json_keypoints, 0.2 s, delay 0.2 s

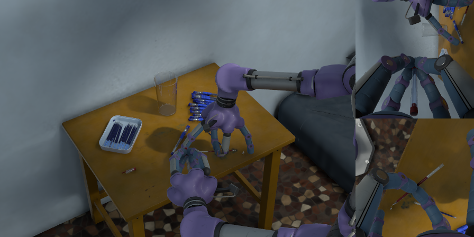R 564 -102 50, 2 23 -97, 70 -70 -15, 0, tips 0 -8 163, 118 0 177, 0 8 163, -116 0 177. L 550 98 218, 61 -79 -5, -59 -41 -70, 4, tips 0 11 178, 11 0 179, 0 -12 178, -13 0 178. Camera -64 1067 1420, 41 -61 -68, -85 -53 -3
{"right": {"points": [560.7, -129.3, 167.0, 556.6, -94.8, 51.7, 570.7, -108.7, 48.7], "thumb": [0.0, -8.2, 162.7], "index": [117.8, 0.0, 176.6], "middle": [-0.4, 8.3, 162.9], "ring": [-115.6, 0.1, 176.8]}, "left": {"points": [477.5, 193.2, 223.2, 543.2, 93.0, 209.3, 557.1, 102.7, 225.8], "thumb": [0.0, 10.9, 178.1], "index": [10.7, 0.2, 178.6], "middle": [-0.4, -12.4, 177.8], "ring": [-12.6, 0.4, 177.9]}}

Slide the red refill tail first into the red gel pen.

{"right": {"points": [555.5, -128.1, 152.6, 554.0, -93.2, 37.3, 564.4, -109.8, 33.9], "thumb": [0.0, -3.4, 159.6], "index": [117.4, 0.0, 176.8], "middle": [-0.4, 2.3, 158.6], "ring": [-115.2, 0.1, 177.0]}, "left": {"points": [477.5, 193.1, 223.2, 544.3, 93.7, 210.6, 556.1, 101.8, 224.5], "thumb": [-3.0, -10.0, 164.3], "index": [-19.3, 0.4, 156.6], "middle": [0.6, 14.6, 158.9], "ring": [17.5, 1.5, 156.7]}}
